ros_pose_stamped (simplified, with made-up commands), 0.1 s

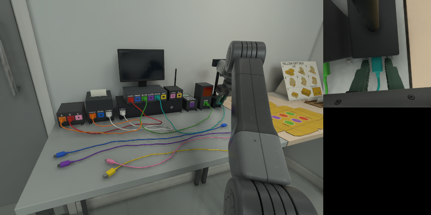R 724 -416 846, 35 1 -94, 3 -100 0, 25. Base. Camera -60 242 1195, 87 -31 -39, -32 -95 3
pose: {position: {x: 0.7238, y: -0.4160, z: 0.8462}, orientation: {x: -0.984, y: -0.013, z: -0.176, w: 0.002}}
gripper: {position: 0.0247}
base: {forward: 0.0000, left: 0.0000, turn_left: 0.000}

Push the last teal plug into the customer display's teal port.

pose: {position: {x: 0.7230, y: -0.4162, z: 0.8468}, orientation: {x: -0.984, y: -0.012, z: -0.177, w: 0.002}}
gripper: {position: 0.0305}
base: {forward: -0.0002, left: 0.0000, turn_left: 0.000}
